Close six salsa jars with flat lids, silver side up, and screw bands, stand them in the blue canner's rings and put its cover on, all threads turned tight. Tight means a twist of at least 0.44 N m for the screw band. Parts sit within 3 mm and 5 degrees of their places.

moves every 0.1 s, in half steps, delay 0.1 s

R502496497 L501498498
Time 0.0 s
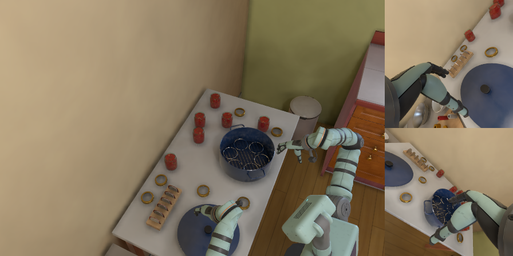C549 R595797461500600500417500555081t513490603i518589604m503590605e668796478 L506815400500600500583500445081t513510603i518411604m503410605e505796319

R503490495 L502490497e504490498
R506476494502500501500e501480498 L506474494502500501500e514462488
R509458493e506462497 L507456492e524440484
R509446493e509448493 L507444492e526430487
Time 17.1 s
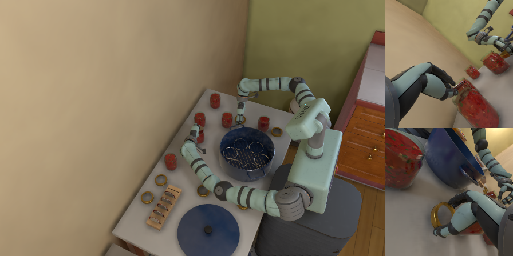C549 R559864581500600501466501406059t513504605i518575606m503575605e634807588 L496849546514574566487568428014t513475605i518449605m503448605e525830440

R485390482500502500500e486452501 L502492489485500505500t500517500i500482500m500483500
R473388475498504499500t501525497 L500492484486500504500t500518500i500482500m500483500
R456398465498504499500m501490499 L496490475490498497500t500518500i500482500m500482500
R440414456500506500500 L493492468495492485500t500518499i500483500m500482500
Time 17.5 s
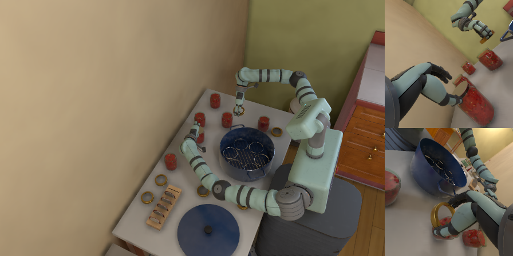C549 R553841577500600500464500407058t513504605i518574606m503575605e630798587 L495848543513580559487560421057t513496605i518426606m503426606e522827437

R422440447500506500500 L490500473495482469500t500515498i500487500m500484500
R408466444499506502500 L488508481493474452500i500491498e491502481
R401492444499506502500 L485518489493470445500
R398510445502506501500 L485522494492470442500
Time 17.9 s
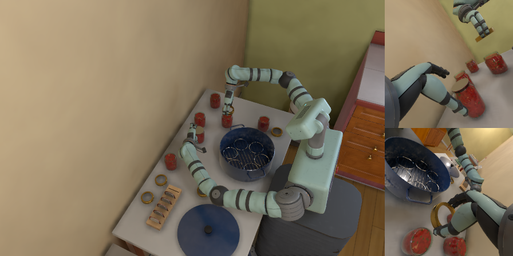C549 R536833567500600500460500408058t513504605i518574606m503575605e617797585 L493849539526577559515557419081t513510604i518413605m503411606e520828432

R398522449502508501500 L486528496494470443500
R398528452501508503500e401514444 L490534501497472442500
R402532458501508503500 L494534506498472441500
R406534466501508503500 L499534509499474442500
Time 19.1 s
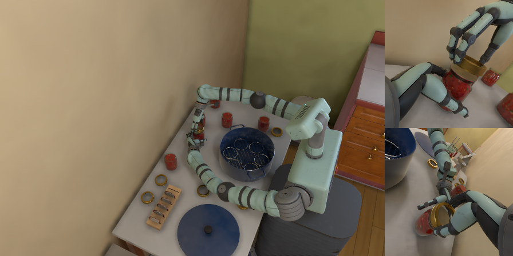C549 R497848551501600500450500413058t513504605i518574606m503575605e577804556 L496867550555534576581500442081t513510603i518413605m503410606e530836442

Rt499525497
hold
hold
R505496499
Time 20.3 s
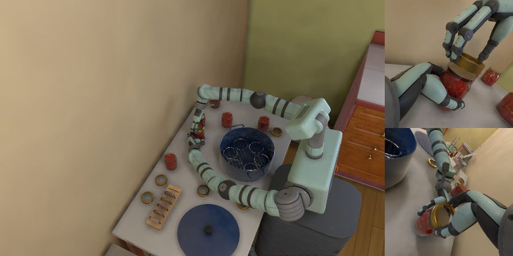C549 R497848551500600500450500413058t512504604i518574606m503575605e577804556 L497867551555534576581500442061t513496605i518423606m503422605e531836444

Lt501477498
Lt501476497i500514499m501511499
Lm501510499
R508496495
Rt503525498
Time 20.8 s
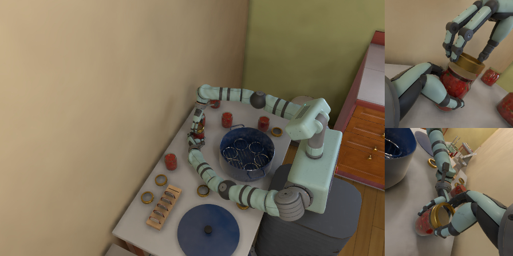C549 R497848551500600500450500413058t512504604i518574606m503575605e577804557 L497867551555534576581500442060t513496605i518424606m503423605e531836444

hold
hold
R510502494504500514500
R517508491507500527500e559532565
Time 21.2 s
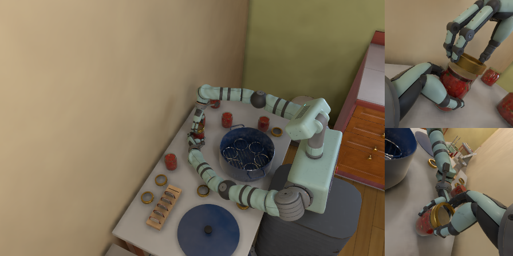C549 R497849551499600501450500413058t513504605i518574606m503575605e581805561 L497867551555534576581500442060t513496605i518424605m503423605e531836444

R517508494507500527500
R511506497505500519500
R500504496503500511500
R493504496499500502500
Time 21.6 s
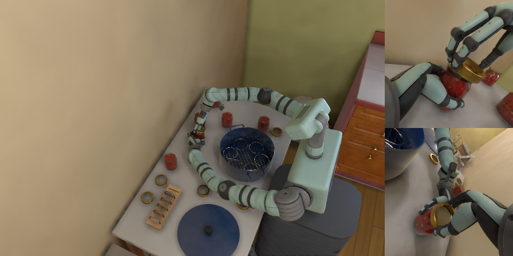C549 R499851551483598505450496413058t513504605i518574606m503574605e589809569 L497867552555534576581500442060t513496605i518425605m503423605e530836444

R491502499498500492500
R493502500496500484500
R497502498495500481500 L503494495
R499500497494500483500t500526497m502490499
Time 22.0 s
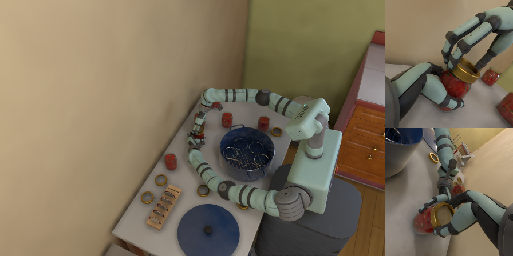C549 R497852551488599504450497413058t513504605i518574606m503574605e584809565 L497867551555534576581500442060t513496605i518425605m503423605e530836444

R502500497496500486500
R505500496499500490500
hold
hold
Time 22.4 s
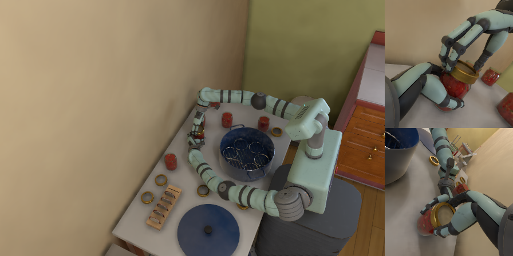C549 R497853551499600500450500413058t512504605i518574606m504575605e578808557 L497867551555534576581500442060t513496605i518425605m503424605e530836444

hold
hold
hold
L503492495
hold
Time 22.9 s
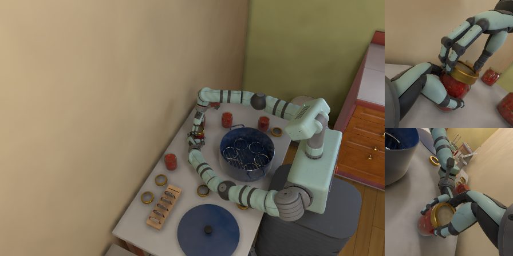C549 R497853551499600500450500413058t512504605i518574606m504575605e578808558 L497867551555534576581500442060t513496605i518425605m503424605e530836444

hold
R506496497498516499500
R505496499498538499500
R504498498500564500500t503525498
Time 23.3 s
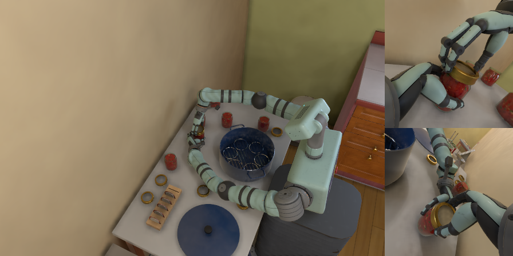C549 R497853551500600500442500418058t511504605i518574606m504575605e580808559 L497867551555534576581500441060t512496605i518425605m503424605e530836444

R504498498500586500500e552476554
R504498498500596500500
R504498498500598500500
R503498495499600502500
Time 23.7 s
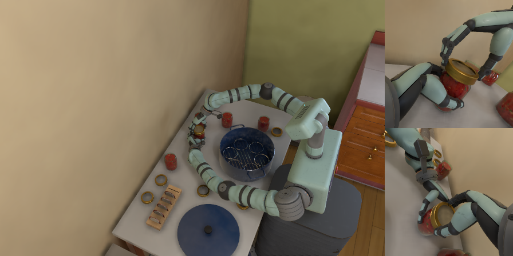C549 R497853551500600500403500478058t512504605i518575606m505575605e591800571 L497867552555534576581500441060t512496605i518425605m503424605e530836444

R501498494499600502500
R500498496500598500500 Lt503475498
R502498497500598500500t504525497m500489499
R502498497500600500500
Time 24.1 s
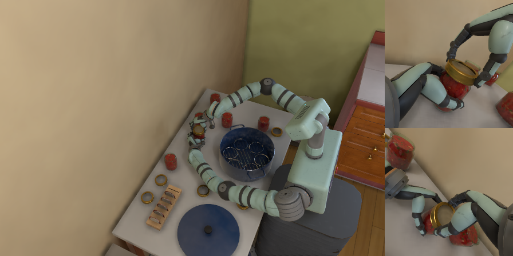C549 R497853551499600499413500549058t513504605i518575606m504575605e586791566 L497867551555534576581500441060t512497605i518425605m503424605e530836444

R502498497501600498500
R502498497501600498500
R502498497501600498500e437504410
R502496497501600498500
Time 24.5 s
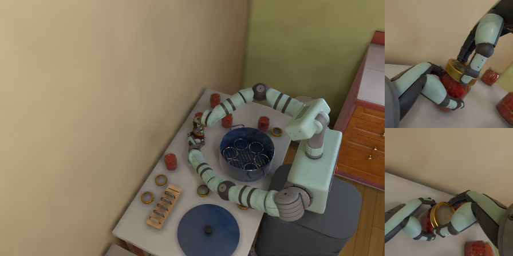C549 R497854551499600499461501592058t515504605i518575606m504575605e577790556 L497867551555534576581500441060t512497605i518425605m503424605e530836444

R502496497501592498500
R503496495502558501500
R505496496
Rt500525497m500490499
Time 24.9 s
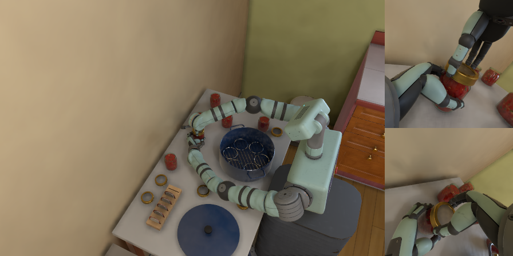C549 R496854551499600500514500599058t515504605i518575606m504575605e567794538 L496867551555534576581500441060t512497605i518425605m503424605e530836443

R505496499500500500500
hold
hold
hold
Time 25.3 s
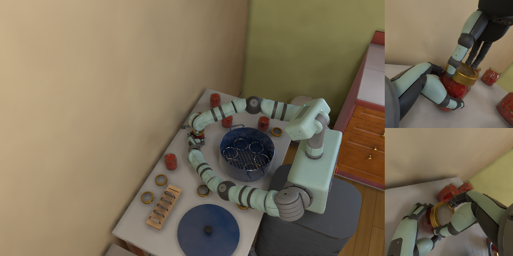C549 R496854551499600500514500599058t514504605i518575606m504575605e567794537 L497867551555534576581500441060t512497605i518425605m503424605e530836443

hold
R505496499 Lt504475498m500509500
R504496500 L505494499
hold
hold
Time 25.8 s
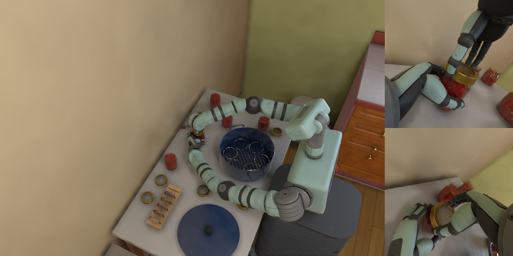C549 R496854551499600500514500599058t514504605i518575606m504575605e567794537 L497867551555534576581500441060t513497605i518425605m503424605e530836444

hold
R504496498500498500500t500513500i499491500m500495500
R504496498500496500500t500499500i500499500m500499500
R505496499500494500500i500501500m500501500
R505498499500490500500t500499500i500502500m500502500
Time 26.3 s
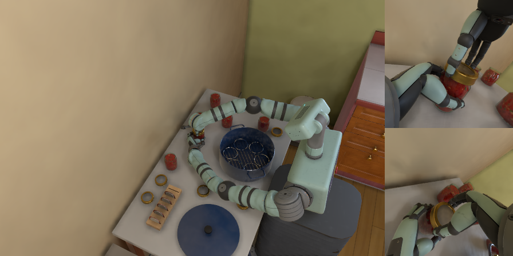C549 R496854551500600500512500599061t514502605i518576605m504575605e567794537 L497867551555534576581500442060t513497605i518425605m503424605e530836444

R504498498497480501500t500499500i500502500m500502500
R504496498497464501500t499498500i500502500m500503500
R504496500500440500500t499493500i500507500m500507500
R504496500500416500500t499494500
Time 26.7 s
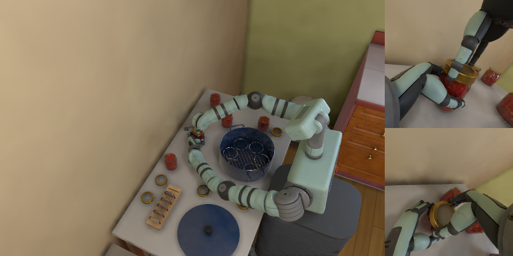C549 R496854551500600500490500600066t514500605i518579605m504578605e570791543 L497867551555534576581500442060t514497605i518425605m503424605e530836444

R504496498500406500500t499496500i500503500
R504496498499404502500e553502571 Lt501475497i499513500
R505498499499404502500
R504496498500404500500
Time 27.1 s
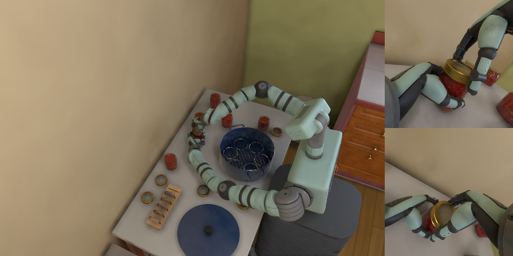C549 R497854551500600500428500569077t513494605i518584606m504584605e580789559 L497867551555534576581500441060t514496605i518425605m503424605e530836444

R503496499500404500500
R502498501499404502500 Lt500476497
R502498501497404501500
R502496501500404500500
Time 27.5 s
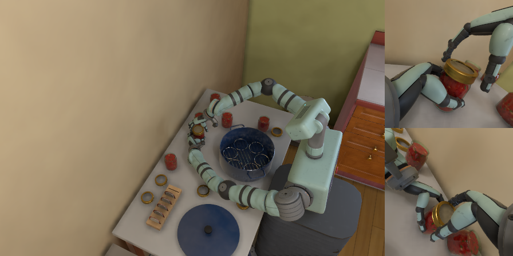C549 R497854551500600500400500504077t513494605i518584606m504584605e590794570 L497867551555534576581500442060t514496605i517424605m503424605e530836444

R502496501499404502500
R503498499497404501500
R502498497500406500500
R501498498502412501500
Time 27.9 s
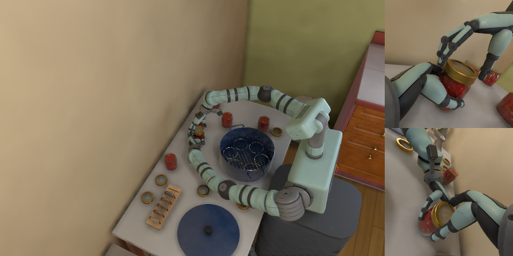C549 R497854551500600500428500430077t513494605i518584606m504584605e585807565 L497867552555534576581500442060t513496604i517424605m503424605e530836444

R503498495500442500500
R504498493500476500500
hold
R506494497
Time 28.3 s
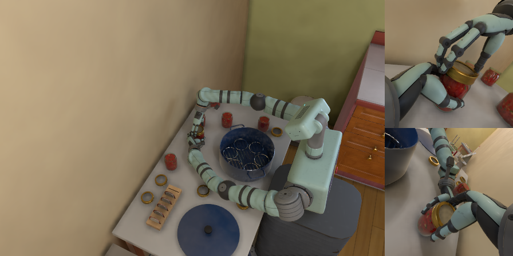C549 R497854551500600499450499414077t513494605i518584606m504584605e577808556 L497867551555534576581500442060t513496604i517424605m503424605e530836444

hold
Lt500476498i500514500
hold
hold
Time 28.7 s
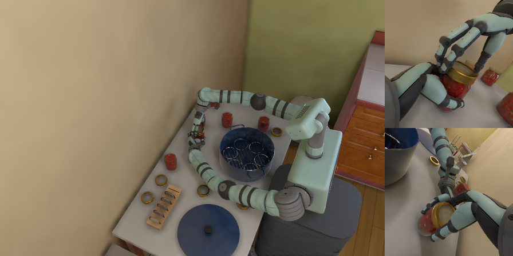C549 R497854551500600499449499414077t513494605i518584606m504584605e578808557 L497867552555534576581500442060t512496604i518425606m503424605e530836444

L503494495
R506496494
L503494495
hold
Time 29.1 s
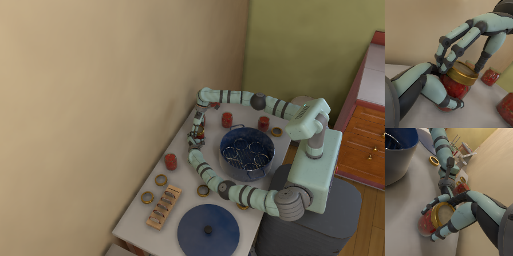C549 R497854551500600500449500414077t513494605i518584606m504584605e578808557 L497867551555534576581500442060t512496605i518425606m503424605e530836444

hold
R502496497500504500500t500504500i500496500m500496500 Lt502470496i500516500m500511499
R500496496500510500500t500509500i500491500m500490500 Lt503460491i500524498m501515498
R502496497500522500500t500511500i500489500m500488500 Lt503459491i499525498m501516498
R504496498502536501500t500510500i500490500m500489500 Lt504456488i499527496m501518497
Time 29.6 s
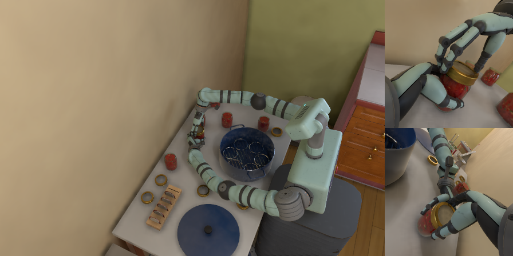C549 R496854551500600500444500417064t513501605i518577606m504577605e580808560 L497867551555534576581500442059t512496605i518425606m503424605e530836444

R504496498502560501500t500499500i500501500m500500499e547486551
R504496498500584500500t501515500i500492500m500496499
R504496498499596502500t503532497i499481499m500490499
R503496495499598502500t504543491i499472496m500485498 Lt504458489i499526496m500518497
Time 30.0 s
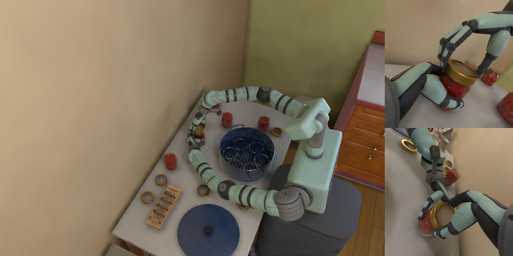C549 R497854551500600500411501455059t512503605i518575606m504575605e590802570 L497867552555534576581500441059t512496605i518425606m504424605e530836444

R501496494500598500500t504541491 Lt503463492i499523498m500516498
R500496496498596499500t504541490i499471495m500483497 Lt503467494i499519498m500514498
R499496497499598502500t505541490 Lt503469496i499517499m500513499
R501498498500598500500 Lt503471496i499516499m500512499
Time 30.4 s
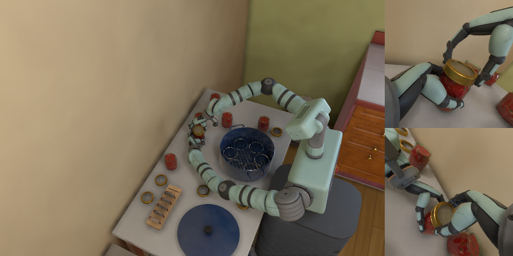C549 R497854550500600499403500526057t512505605i518575606m503575605e587791567 L497867551555534576581500441059t512496604i518426606m503424605e530836444

R501496498501598498500e446476438
R501496498501598498500 Lt503465493i499519498m501514498
R502496497501598498500 Lt503457490i499525497m501517498
R502496497501598498500 L503494495t503456488i499526496m501517497
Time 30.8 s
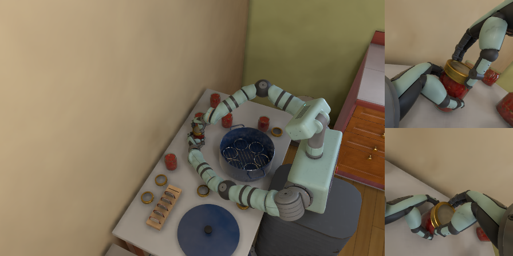C549 R496854551499600499446501584057t513505605i518574606m503574605e576787554 L497867551555534576581500441059t513496604i518426606m503425605e530836444

R502496497501598498500
R502496497501592498500
R505494496501558498500 Lt503459490i500525497
Lt502463493i500522498m501515498
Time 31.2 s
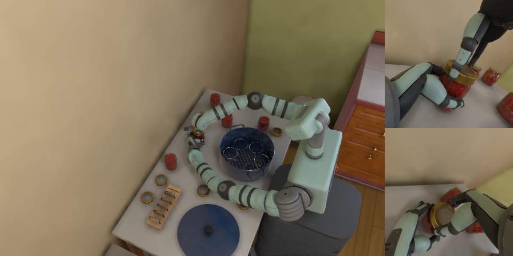C549 R496854551499600500510500599057t513504605i518574605m503574605e567793537 L496867551555534576581500441059t513496604i517425606m503424605e530836444

R506496497 Lt502468495i500519499m500512499
Lt501472496i499516499m500511499
Lt501475497i499514500
Lt501474497
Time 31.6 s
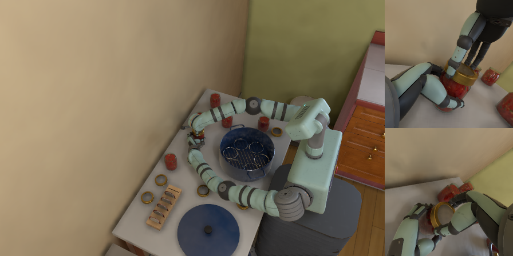C549 R496854551500600500514500599057t513505605i518574605m503574605e567794536 L497867551555534576581500441059t513496604i518425606m503424605e530836444

Lt502466494i500519498m501513498
R503496499 L505494499t503457490i499526497m501517498
Lt503456489i499526496m501517497
hold
hold
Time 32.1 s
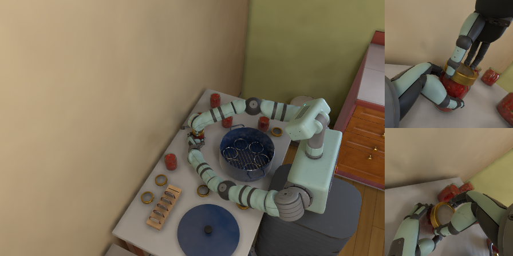C549 R496854551500600500514500599057t513504605i518574605m503574605e566794536 L497867551555534576581500441059t513496604i517426606m503425605e530836444

Rt502522498i499485499m501492499
R505496499499498502500t501500500i500499500m500499500 Lt503459491i500524498m501516498
R505496499499494502500t500499500i500501500m500501500 Lt502463493i500521498m501514498
R504496498500490500500t500499500i500502500m500502500 Lt502466494i500519498m501513498
R504496498498480499500t500499500i500502500m500502500 Lt502468495i499518499
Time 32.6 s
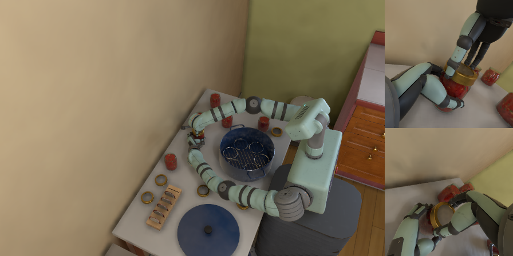C549 R496854551499600500511500599062t513502605i518576605m503575605e567793537 L497867551555534576581500442059t513496604i518426606m503425605e530836444

R503496499500464500500t500498500i500502500m500503500 Lt502469495i499517499m500513499
R503496499500438500500t499493500i500507500m500508500 Lm500512499
R505496499500416500500e543476574 Lt503460491i500524497m501516498
R505496499499406502500 Lt503457489i500526496m501517497
